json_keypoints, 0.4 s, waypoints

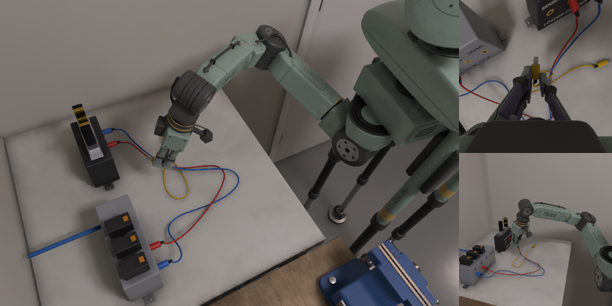R 734 -118 115, 33 -8 -94, -35 -93 -5, 13. Base. Camera 804 406 877, -25 -52 -81, -93 35 7
{"arm": {"points": [694.6, -108.9, 227.9, 739.9, -102.3, 115.7, 728.0, -133.5, 114.1]}, "base": [0.0, 0.0, 0.000]}

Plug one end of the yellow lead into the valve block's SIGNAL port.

{"arm": {"points": [733.6, -36.7, 202.6, 749.2, -25.1, 83.7, 751.4, -45.0, 83.8]}}
